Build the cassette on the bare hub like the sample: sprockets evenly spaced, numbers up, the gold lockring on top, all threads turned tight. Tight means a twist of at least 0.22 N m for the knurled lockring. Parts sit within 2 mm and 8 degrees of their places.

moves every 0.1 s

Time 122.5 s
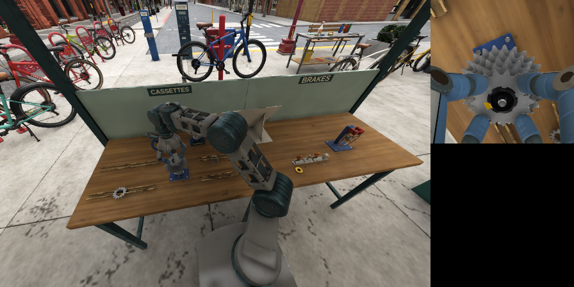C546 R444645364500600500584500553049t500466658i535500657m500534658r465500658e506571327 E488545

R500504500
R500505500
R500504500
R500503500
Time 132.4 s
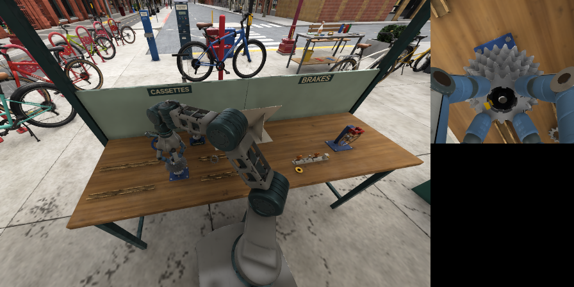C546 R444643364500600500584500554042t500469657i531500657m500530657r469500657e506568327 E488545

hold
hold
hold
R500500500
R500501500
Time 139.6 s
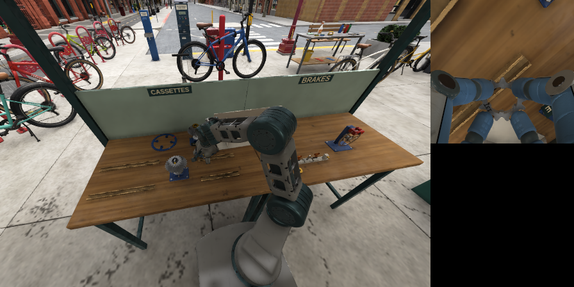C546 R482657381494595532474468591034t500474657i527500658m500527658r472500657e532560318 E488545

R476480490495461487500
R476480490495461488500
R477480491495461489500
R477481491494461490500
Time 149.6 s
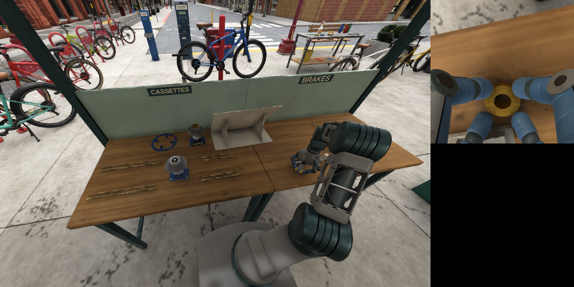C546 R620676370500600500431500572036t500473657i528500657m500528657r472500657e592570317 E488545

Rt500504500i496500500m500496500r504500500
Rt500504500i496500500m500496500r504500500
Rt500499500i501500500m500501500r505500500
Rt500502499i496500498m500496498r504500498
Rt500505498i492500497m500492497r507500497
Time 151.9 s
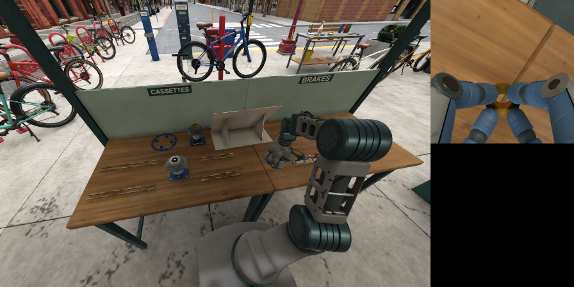C546 R575660368500600500400500502021t500480655i520500656m500521656r480500655e572558307 E488545

R440488498500473500500
R440488498499472500500
R440488499499472501500
R440489499499473501500
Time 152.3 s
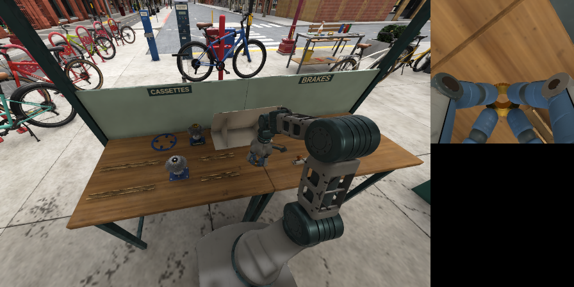C546 R549655367500600500407500462021t500480655i520500656m500521656r480500655e564556305 E488545

R440488498500473501500
R441488498500473500500
R441488498500472500500
R440488499500472501500
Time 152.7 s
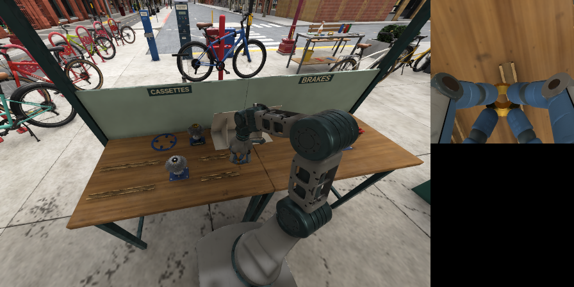C546 R524650367500600500430500429021t500480655i520500656m500521656r480500655e555555308 E488545

R440488499500473501500
R440488498500473500500
R440489498500473500500
R440489498500473500500
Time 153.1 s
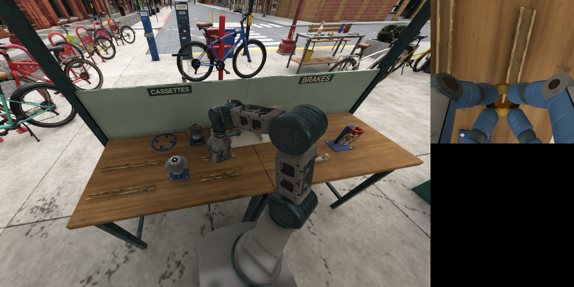C546 R499645366501600500463500407021t500480655i520500656m500521656r480500655e545556313 E488545

R441488498499472500500e469510516
R440488499499472501500e468511516
R441489498500473501500
R440489499500473501500
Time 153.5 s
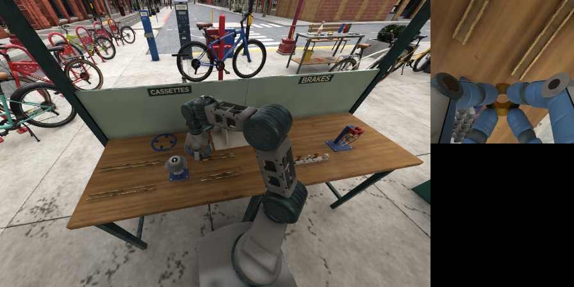C546 R473640365500600500503500400021t500480655i520500656m500521656r480500655e530560320 E488545

R440490498500473500500
R443492498500473500500
R450496498501476501500
R459500499501483501500
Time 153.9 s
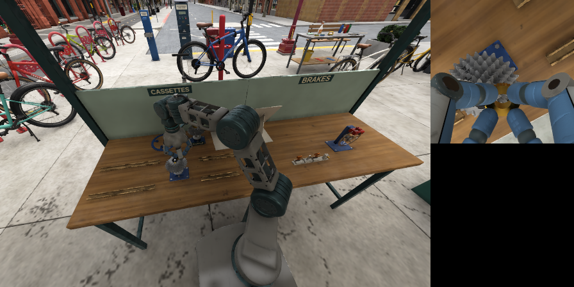C546 R451637364500600500539500408021t500480655i520500656m500521656r480500655e513564325 E488545

R473504499500490501500
R485509500
R494509500
R499506500
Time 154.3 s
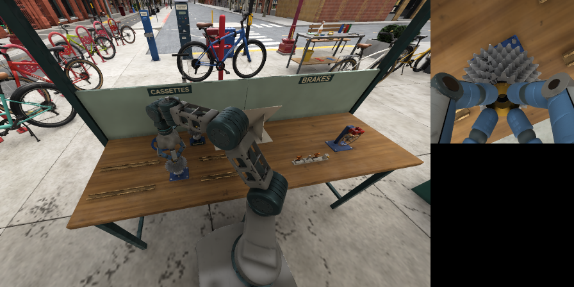C546 R445640364500600500544500410021t500480655i520500656m500521656r480500655e506567327 E488545

R500503500
R500501500
hold
hold
hold
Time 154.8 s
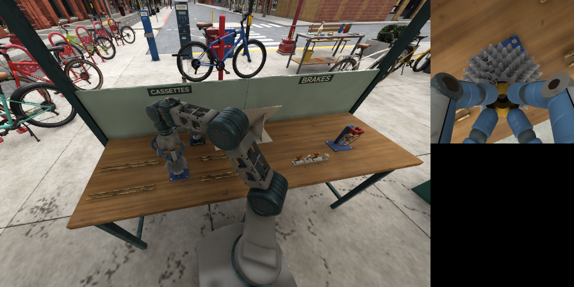C546 R445641364500600500544500410021t500480655i520500656m500521656r480500655e506567327 E488545

R500502500
R500503499
R500503499
R500503500
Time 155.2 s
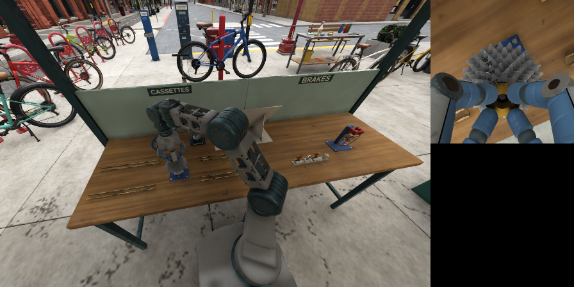C546 R444642364500600500544500410021t500480655i520500656m500521656r480500655e506567327 E488545

R500503500
R500503500
hold
R500502500
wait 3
R501501500500502500500
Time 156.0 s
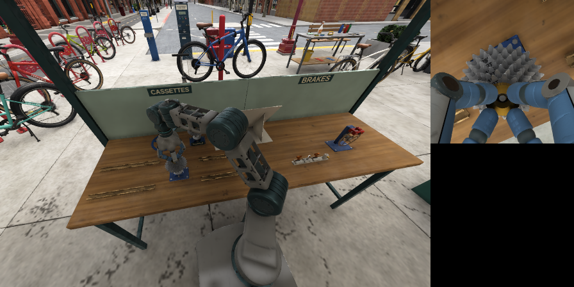C546 R444642364500600500544500410021t500480655i520500656m500520656r480500655e506567327 E488545

R501501500500515500500
R501501500500530500500
R501501500500544500500
R501501500500552500500e499501501
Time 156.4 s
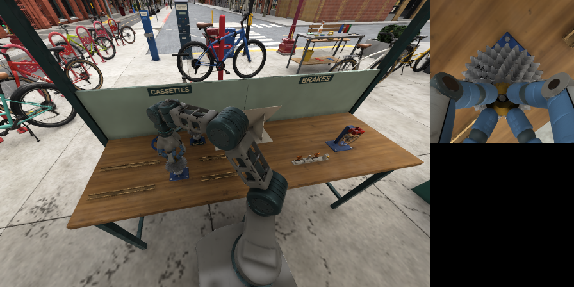C546 R445642364500600500507500400021t500480655i520500656m500520656r480500655e506566327 E488545

R501501500500555500500
R500501500500556500500
R500501500500556500500
R500501500500556499500
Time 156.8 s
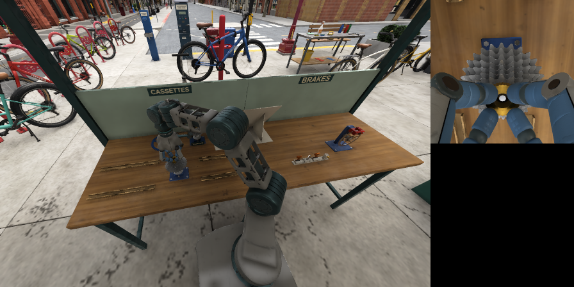C546 R444642364500600500433500426021t500480655i520500656m500520656r480500655e506566327 E488545

R500501500500556499500
R500501500500556500500e501501500
R500501500500556500500
R500501500500556500500
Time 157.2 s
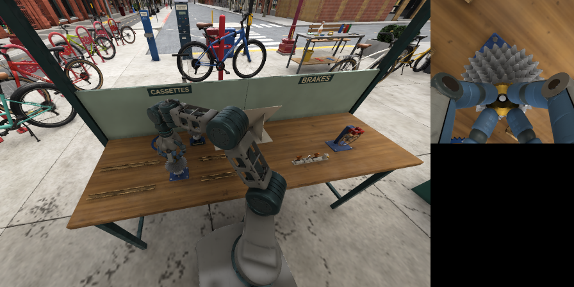C546 R444643364500600500401500488021t500480655i520500656m500520656r480500655e505566327 E488545

R500501500500556499500
R500501500500556500500
R500502500500556500500
R500502500500556500500e499502501
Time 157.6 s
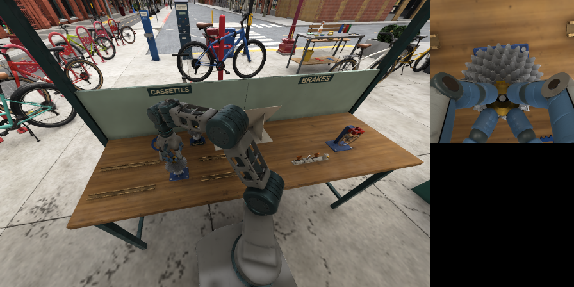C546 R444643364499600500430500571021t500480655i520500656m500520656r480500655e505565327 E488545

R500502500500556499500
R500502500500556500500
R500502500500555500500
R500502501500555500500
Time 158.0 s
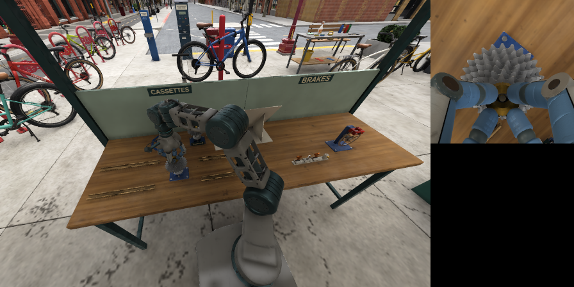C546 R444643364500600500503500600021t500480655i520500656m500520656r480500655e505564327 E488545

R500502501500556500500
R500502501500556500500
R500502501500556500500
R500502501500556500500e500502501
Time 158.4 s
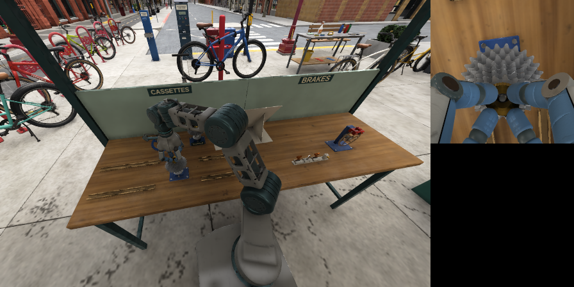C546 R444643364500600500575500566021t500480655i520500656m500520656r480500655e504563326 E488545

R500502501500556500500
R500502501500555500500
R500502501500548500500
R500502501500537500500
